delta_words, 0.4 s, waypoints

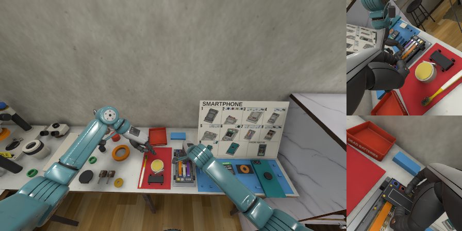R 53 620 337, -16 99 0, 2 1 100, 17, tips 17 24 108, 17 68 109, 6 44 63. L -142 535 324, 0 100 0, -100 0 8, 0, tips 33 -78 95, 28 -106 124, 5 -40 64. Base. Camera 645, 0 70 72, 100 0 0

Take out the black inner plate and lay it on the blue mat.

R right 1 up 9 tipaway 0 close 15t502523488i505477487m500499501 L near 1 tipaway 0t499499499i500496497m500500500 B500500500
